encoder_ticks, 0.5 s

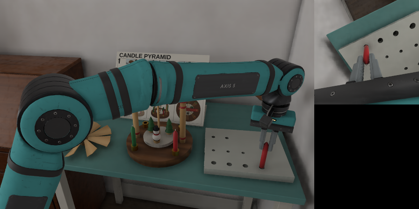R joints 25 22 76 0 82 -45, 804 -347 911, 0 0 -100, -34 94 0, 14. Camera 151 -529 1394, 63 61 -48, 68 -73 -4
2334,2302,2911,2050,2978,1537,14

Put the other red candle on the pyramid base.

2269,2265,2901,2047,3027,1608,0
